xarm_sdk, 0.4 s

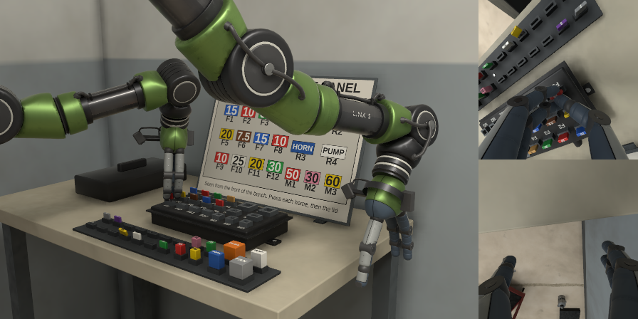R 568 -399 5, 0 0 -100, 100 0 0, 126, tips 0 -75 146, 12 74 147, -12 74 147. L 498 50 65, -20 -11 -97, 60 77 -21, 0, tips 0 3 143, 12 -7 146, -12 0 144. Base. Camera -225 -773 376, 73 64 -22, 66 -75 -1
right.set_servo_cartesian([567.8, -399.4, 5.5, -179.9, -0.1, 90.0])
right.set_gripper_position(850)
right.move_thumb(0.0, -74.8, 145.6)
right.move_index(11.5, 73.6, 146.7)
right.move_middle(-11.5, 73.6, 146.7)
left.set_servo_cartesian([498.1, 50.2, 65.3, -167.7, -4.8, 141.0])
left.set_gripper_position(0)
left.move_thumb(0.0, 2.6, 142.7)
left.move_index(11.5, -7.0, 146.3)
left.move_middle(-11.5, 0.5, 143.9)
base.move(0.0, 0.0, 0.0)

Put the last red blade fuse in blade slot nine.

right.set_servo_cartesian([568.7, -399.4, 5.0, -179.9, -0.1, 90.0])
left.set_servo_cartesian([497.1, 50.2, 54.3, -167.7, -4.9, 140.9])
left.move_thumb(0.0, -19.5, 128.6)
left.move_index(11.5, 15.9, 134.3)
left.move_middle(-11.5, 15.2, 135.2)
base.move(0.1, 0.0, 0.0)
